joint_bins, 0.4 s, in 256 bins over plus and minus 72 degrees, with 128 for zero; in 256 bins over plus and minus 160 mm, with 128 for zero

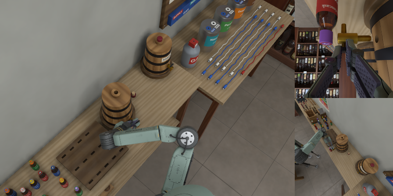R joints 40 121 -88 123 -102 113 -49, 694 6 96, 48 -66 -58, 81 59 1, 7. Torso joints 611. Base. Camera 62 181 1496, 48 -17 -86, -24 -97 6

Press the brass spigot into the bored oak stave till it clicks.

123 128 125 123 126 127 127 0 128 128 128 128
